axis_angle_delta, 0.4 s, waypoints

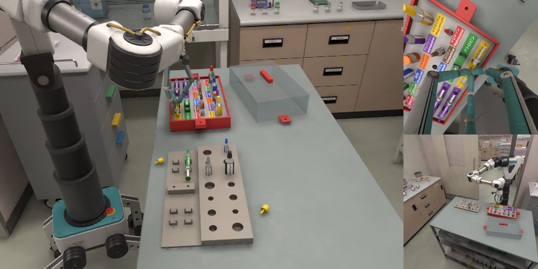R 396 -188 68, 0 1 -100, -96 27 1, 3, tips 0 -8 199, 7 4 199, -6 4 199. Base. Camera 151 -1183 629, 26 78 -57, 94 -34 -4

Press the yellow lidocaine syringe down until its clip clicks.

position: 0.4 2.8 0.2; rotation: -0.40 -0.71 -0.58 0.7; gripper: 2.5; thumb: 0.0 -1.0 0.1; index: 0.9 0.5 0.1; middle: -1.0 0.5 0.0
base: 0.0 -0.1 0.0
